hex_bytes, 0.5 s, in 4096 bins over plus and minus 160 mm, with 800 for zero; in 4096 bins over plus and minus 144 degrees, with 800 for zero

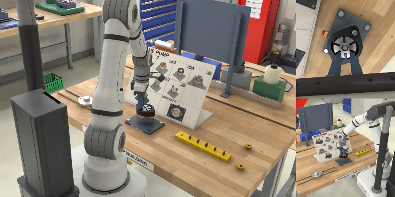R -7 725 1303, 0 100 0, -17 0 -99, 19. Base. Camera 1675, 2 47 88, 100 -3 0

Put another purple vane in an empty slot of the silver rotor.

A238DE4B08007FF758D3F800800800
